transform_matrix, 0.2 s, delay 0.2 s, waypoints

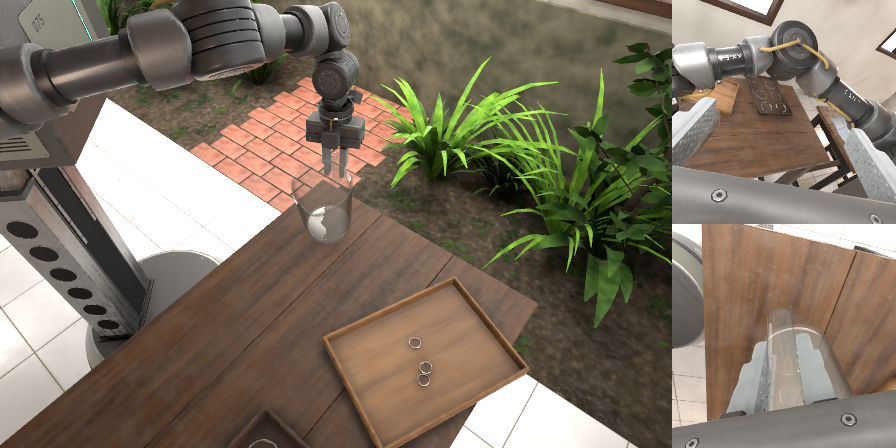R 595 -100 142, -5 -14 -99, 94 -34 0, 22. L 387 53 566, 19 -94 -29, -92 -28 29, 110. Camera 555 -786 768, 3 65 -76, 100 -8 -3
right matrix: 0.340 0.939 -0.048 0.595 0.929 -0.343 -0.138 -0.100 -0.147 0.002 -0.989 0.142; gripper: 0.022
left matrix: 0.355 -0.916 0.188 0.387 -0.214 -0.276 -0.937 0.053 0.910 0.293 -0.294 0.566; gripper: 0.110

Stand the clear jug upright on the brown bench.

right matrix: 0.234 0.970 -0.069 0.588 0.929 -0.243 -0.280 -0.085 -0.289 0.002 -0.957 0.088; gripper: 0.000
left matrix: 0.355 -0.916 0.188 0.387 -0.215 -0.276 -0.937 0.052 0.910 0.292 -0.294 0.566
